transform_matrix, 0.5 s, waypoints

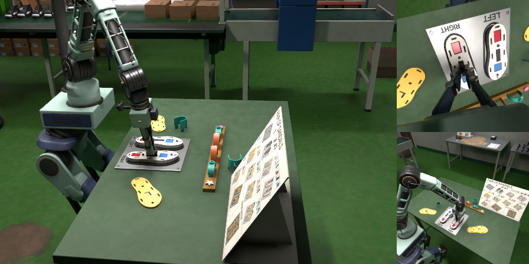R 354 -245 884, 7 20 -98, -1 98 20, 13. Base. Camera 719 -1611 1616, -12 89 -43, 99 13 -3
matrix: -0.998 -0.012 0.068 0.354 0.002 0.979 0.202 -0.245 -0.069 0.201 -0.977 0.884; gripper: 0.013
base: 0.000 0.000 0.000

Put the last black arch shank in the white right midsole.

matrix: -0.998 -0.013 0.069 0.354 0.002 0.979 0.204 -0.243 -0.070 0.203 -0.977 0.880; gripper: 0.000
